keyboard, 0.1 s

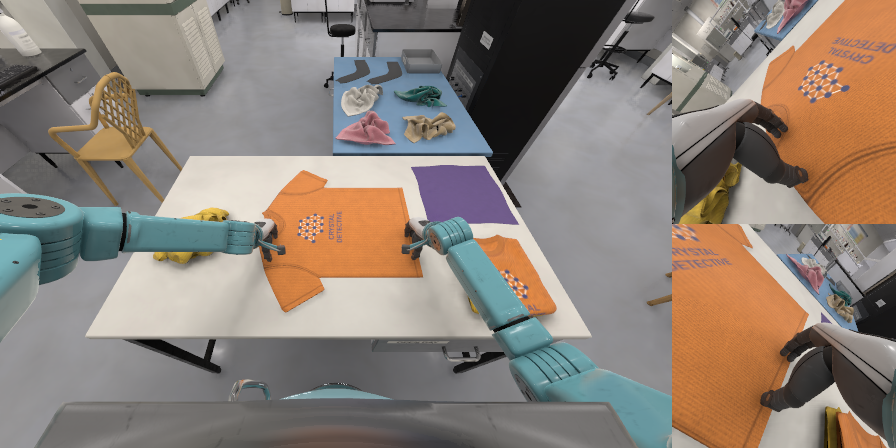R 227 628 413, 0 100 1, -1 -1 100, 65, tips 15 7 124, 21 87 126, 4 87 125. L -194 628 407, 0 100 0, 1 0 -100, 65, tips 15 -7 125, 21 -87 126, 4 -87 125. Base. Head 0 52. Camera 1450, 0 79 62, 100 0 0

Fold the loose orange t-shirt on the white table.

R> f2 L> f2
